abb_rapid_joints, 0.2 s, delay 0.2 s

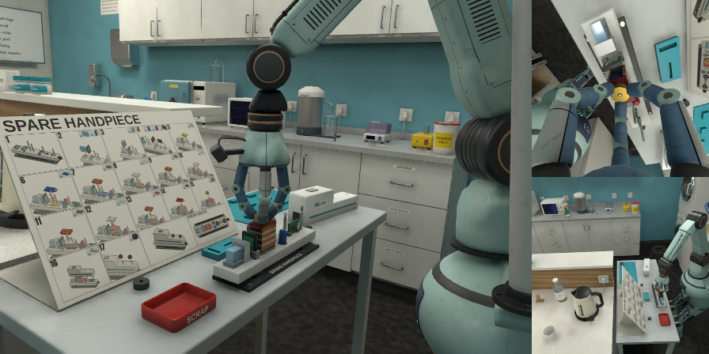R joints -33 10 122 -6 42 88, 317 206 102, 0 0 -100, 63 -78 0, 18, tips 0 -18 145, 14 9 145, -14 9 145. Torso joints 278. Base. Camera -75 800 327, 53 -82 -22, -83 -55 4
MoveAbsJ [-32.6,10.1,122.1,-6.4,41.7,88.4], vmax, fine, tool0;
g_MoveTo 18.3;
Set_thumb [0.0,-17.5,145.0];
Set_index [14.4,9.3,144.9];
Set_middle [-14.2,8.9,144.8];
Set_torso [278.3];
Set_base [0.0,0.0,0.0];

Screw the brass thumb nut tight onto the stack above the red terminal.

MoveAbsJ [-32.9,9.7,122.4,-6.9,41.3,142.8], vmax, fine, tool0;
g_MoveTo 3.6;
Set_thumb [0.0,0.0,135.4];
Set_index [-7.7,-4.3,130.2];
Set_middle [5.1,-6.9,130.8];
Set_base [0.0,0.1,0.0];
